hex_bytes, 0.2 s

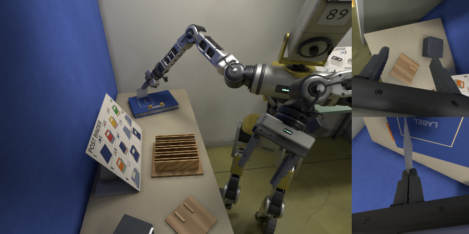R -223 582 1142, -68 71 17, 37 54 -76, 0. L 182 361 282, -50 75 -44, -85 -32 42, 70. Base. Camera 1540, -1 59 81, 100 2 0

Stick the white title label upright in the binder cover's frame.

8A071785084B7F2874FFF8008008008008008005DD800800800
